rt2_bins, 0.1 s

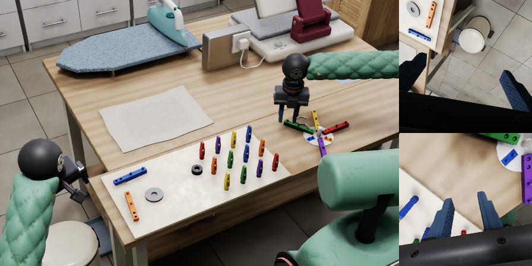R 695 -222 110, -1 0 -100, -45 -89 1, 36. L 455 567 295, 37 -16 -91, -23 94 -26, 110. Base. Camera -440 630 1214, 69 -32 -65, -40 -92 3

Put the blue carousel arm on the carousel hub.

0 130 150 128 127 128 150 172 128 128 128 128 128 128 0 128 128 128
